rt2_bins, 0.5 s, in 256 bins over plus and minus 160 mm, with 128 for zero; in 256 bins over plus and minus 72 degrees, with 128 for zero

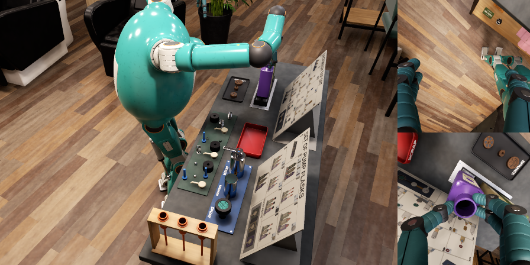R 478 -96 1039, 0 2 -100, -12 99 2, 26, tips 0 -21 145, 12 21 146, -12 22 146. L 268 430 1085, -1 0 -100, 0 -100 0, 126, tips 0 75 145, 12 -74 147, -12 -74 147. Base. Camera -79 -1364 1866, 13 72 -69, 98 -18 0

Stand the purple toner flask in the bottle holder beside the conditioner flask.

0 130 136 123 128 128 120 233 128 124 130 128 131 130 128 131 129 128 128 128 128 128 128 0 128 128 128 128 128 128 128 128 128 128 128 128
